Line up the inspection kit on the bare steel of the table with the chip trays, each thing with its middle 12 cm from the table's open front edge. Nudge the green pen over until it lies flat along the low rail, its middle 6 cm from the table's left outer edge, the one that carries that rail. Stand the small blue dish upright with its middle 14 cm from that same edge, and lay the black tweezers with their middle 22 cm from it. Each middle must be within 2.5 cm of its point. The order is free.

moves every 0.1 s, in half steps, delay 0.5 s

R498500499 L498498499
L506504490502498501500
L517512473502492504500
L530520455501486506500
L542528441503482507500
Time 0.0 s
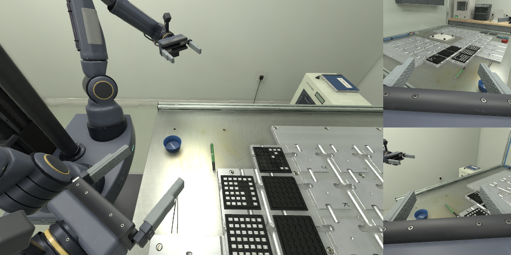C546 R483563287556507583583495444110e398514275 L496570410555507416416506446110e412517427

L549532434504480509500
L552534429505478510500
L553536427505478510500
L550538425506478513500
R499498502 L543538428508478514500
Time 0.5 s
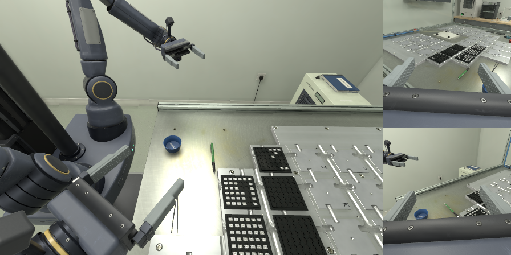C546 R483563287556507583583496444110e398514275 L501573403560510421420504440110e411517426

L534536434509480515500
L528532440510482518500
L523528448508484517500
L515524457508488514500
L510522461508490514500
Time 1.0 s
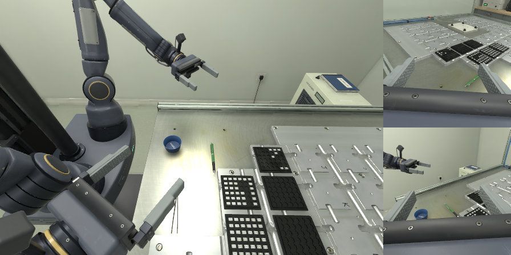C546 R484563287556507583583496444110e398514275 L515583383573520434433500426110e416517427

L507518467508492514500
L506516471506492513500
L503514476504492512500
L501512479505494510500
L502510482505496510500e508490465
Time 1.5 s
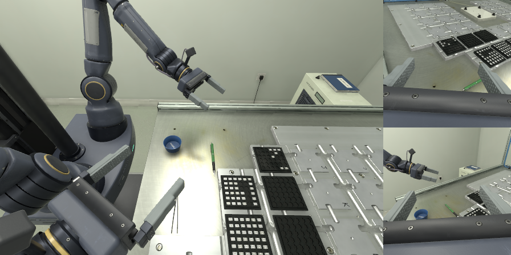C546 R484563288556507583583496444110e397514275 L522591369577536447445497417110e424518427

L501512479504494512500e504488455
L500514474506494513500e503488443
L499516471507492516500e502486430
L499520464509490520500
L498524458513490525500
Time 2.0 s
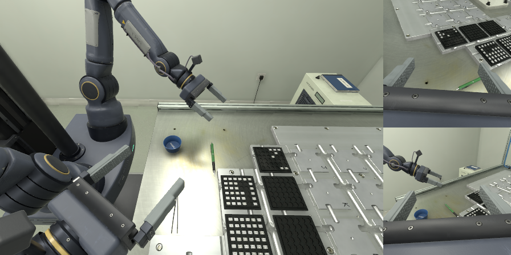C546 R484563287556507583583496444110e397514275 L524596361575548455450496413110e429517421

L494526456513490527500
L494524456512488529500
L493526455514488530500
L490526456514490530500
L489524458514490530500
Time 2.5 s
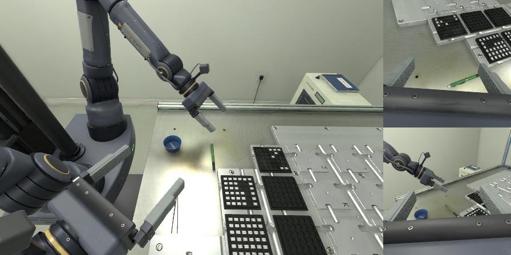C546 R484563287556507583583496444110e398514275 L524601353569562464458494410110e430514404

L491524459512490529500
L490522460511490528500
L489520465510492525500
L492516471509494520500
L495510482506496513500
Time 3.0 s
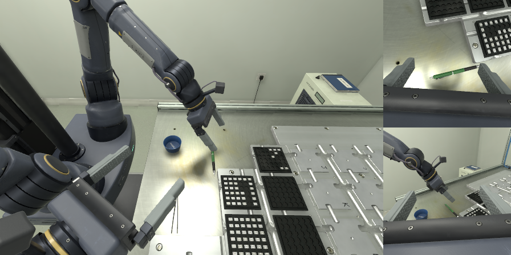C546 R484563287556507583583496444110e398514275 L523608341552583480469496405110e435516387

L495504490504498509500
hold
L497500501
hold
hold
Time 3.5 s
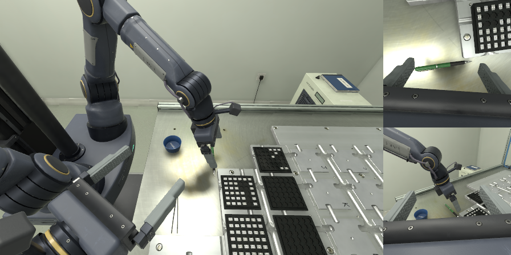C546 R484563287556507583583496444110e398514275 L521614331533594492477500403110e445521377

hold
L499498502
hold
L498496503
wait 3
L500506500501500506500
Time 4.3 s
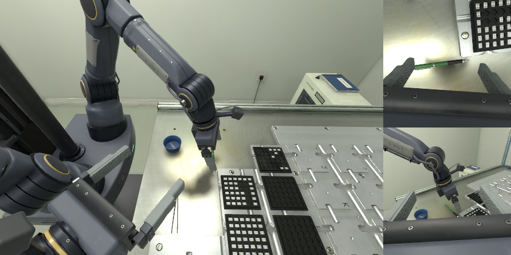C546 R484563287556507583583496444110e397514275 L520614330530595493477500403110e447523376

L501514498503500511500
L501524498504500519500
L500530496506500525500e558536506
L500536496505500522500e560540507
L501538498504500517500e549536505
L499534502501500510500e536528506
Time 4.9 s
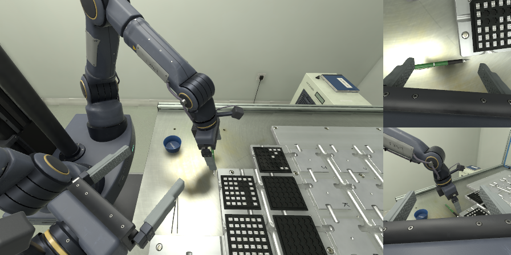C546 R483563287556507583583496444110e398514275 L520615330529596494477500403110e448523377

L498530503e528520513
L497518508e516510515
L499506516500500500500e509504520
L497498527e508500529
L496498533e507498538
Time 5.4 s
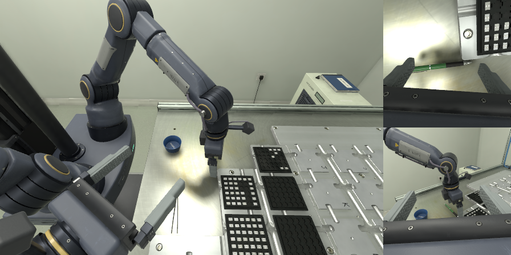C546 R484563287556507583583496444110e397514275 L521623329511599498477501403110e461532377

L496500545e506496546
L497498553e502496553
L495498556e501498555
L494498558e499498554
L494498558e497498553
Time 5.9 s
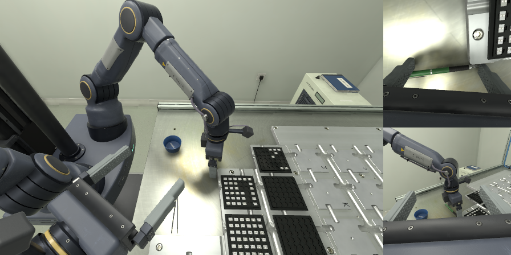C546 R484563287556507583583496444110e397514275 L521628332508600498477500403110e466534382

L495498556e495496546
L496498554
L495500549
L495500542
L495498530
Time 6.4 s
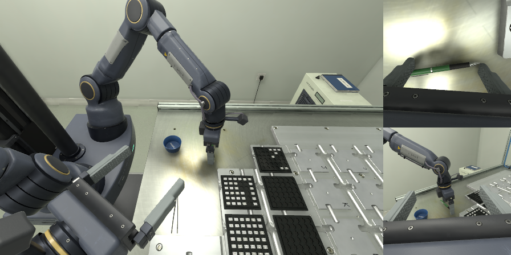C546 R484563287556507583583496444110e397514275 L520628345509600498477500403110e466533396

L498498515
hold
hold
hold
L489498517
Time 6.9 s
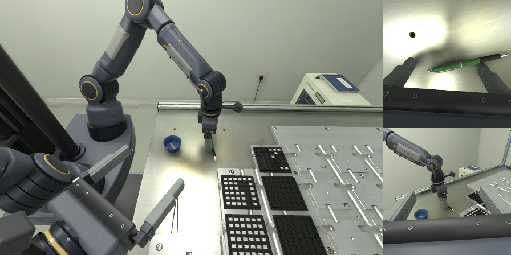C546 R484563287556507583583496444110e397514275 L520628359509600498477500403110e464532406

L483498532
L484498544
L492498547
L501498543
L511498531
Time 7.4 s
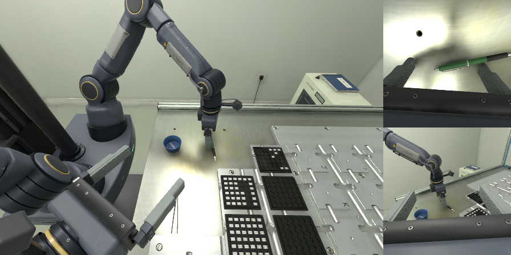C546 R484563287556507583583496444110e397514275 L519628361508600498477500403110e463531407

L519498519
L521498511
L522496507
L517492503500500496460
L507476497499500487460
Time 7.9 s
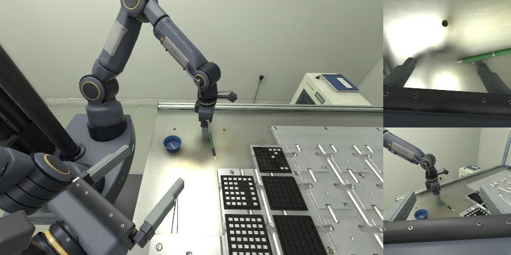C546 R484563287556507583583496444110e397514275 L518628372509600498477500403110e459529413

L500460486494498480460
L498462461494498472500
L502474440494496468464
L505484428495494464500
L506484426493494462500
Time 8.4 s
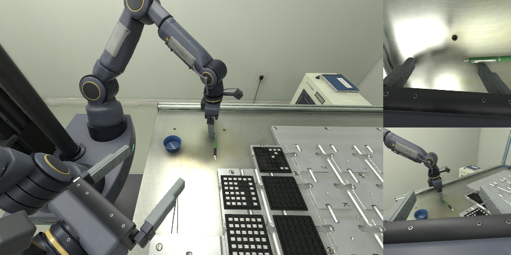C546 R484563287556507583583496444110e397514275 L523626374511599498477501403110e461531414

L504484434493496470500
L503486443494496475500
L502490459496498481500
L499494476497498486500e489492469
L499496490e491494480
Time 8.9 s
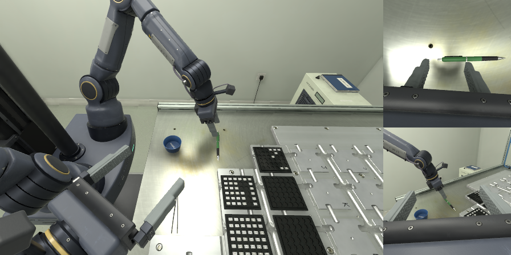C546 R484563287556507583583496444110e397514275 L524619360539592494481501402060e453524410

hold
hold
hold
L518512502501494498500
L534526502499488497500
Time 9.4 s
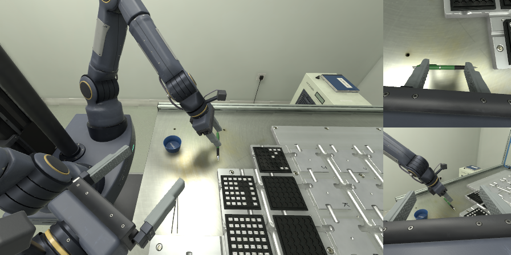C546 R484563287556507583583496444110e397514275 L525616348555583491484500401060e449521399

L529536502498490499500
L512536503
L498530503
L492518502
L487508501500502500500
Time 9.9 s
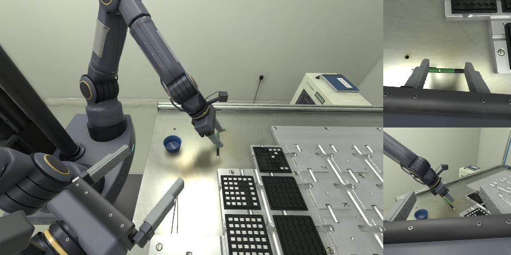C546 R483563287556507583583496444110e397514275 L528618348556583493487501401060e450522397

L483500501500506500500
L480498502500516500500
L480498502500524500500
L477498502502530501500
L476498501502536501500
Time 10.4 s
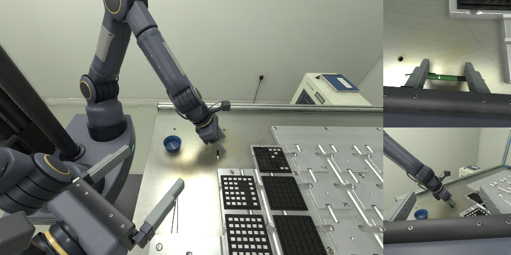C546 R484563287556507583583496444110e397514275 L530626348556582494490500400060e455525391

L475500506499538502500
L474500507499538502500
L476498508500536500500
L476498508502536501500
L476500511501538503500
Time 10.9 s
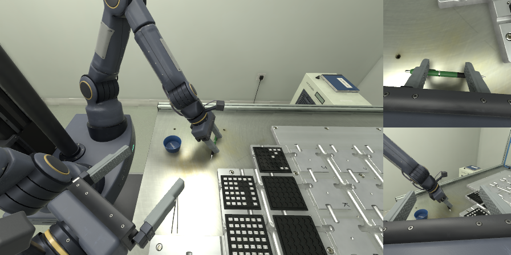C546 R484563287556507583583496444110e397514275 L525626348554583484470501405060e453523397

L475500513501538503500
L473500521502530501500
L466500531502520501500
L456500543501510503500
L450500553501504503500
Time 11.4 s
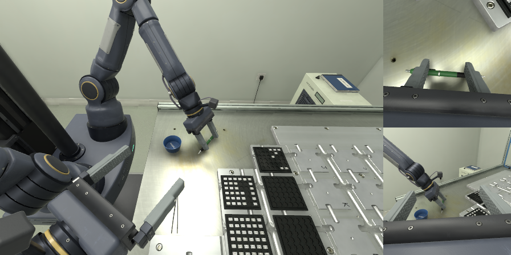C546 R484563287556507583583496444110e398514275 L519626350544584467439501421060e453526413

L449500558502502501500
L450500556503502502500
L457500546503506502500
L461500539502512501500
L469500530501524503500
